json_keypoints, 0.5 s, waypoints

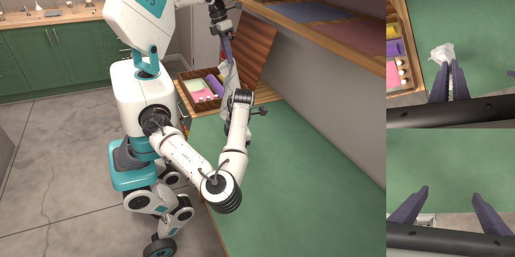R 305 -307 152, 0 0 -100, -20 -98 0, 90. L 433 31 374, 25 -21 -95, -8 -98 19, 7. Base. Camera -36 -818 812, 25 71 -66, 94 -34 -1
{"right": {"points": [304.8, -306.9, 272.0, 316.1, -253.1, 152.1, 293.9, -360.8, 152.0]}, "left": {"points": [403.5, 55.4, 487.2, 432.3, 17.3, 376.3, 434.5, 44.2, 371.0]}, "base": [0.0, 0.0, 0.000]}

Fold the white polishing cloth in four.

{"right": {"points": [305.0, -307.0, 272.1, 316.3, -253.0, 152.2, 294.1, -360.7, 152.0]}, "left": {"points": [408.6, -24.3, 449.4, 436.1, -72.5, 342.3, 438.6, -48.8, 335.2]}}
